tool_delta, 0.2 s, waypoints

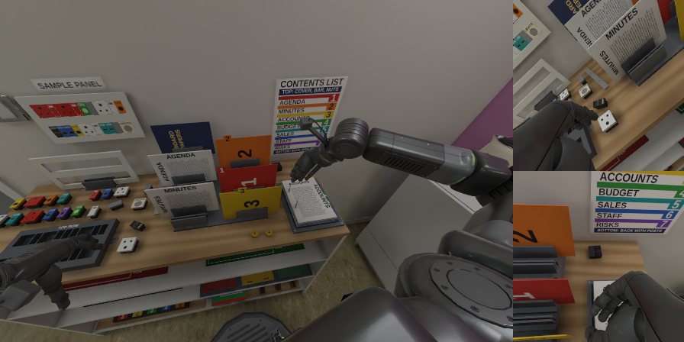R 130 398 412, -48 86 -15, 21 28 93, 13, tips 15 33 124, 21 61 125, 4 61 125, -12 61 122, -27 63 109. L -393 435 134, 0 100 0, 8 0 -100, 96, tips 15 12 123, 21 -106 124, 4 -106 125, -13 -107 122, -28 -104 102. Base. Camera 578, 0 67 74, 100 -1 0

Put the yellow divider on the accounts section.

R529483509488487482500t500500499i500500500m500500500r500500500l500500500 L500500500 B500500500
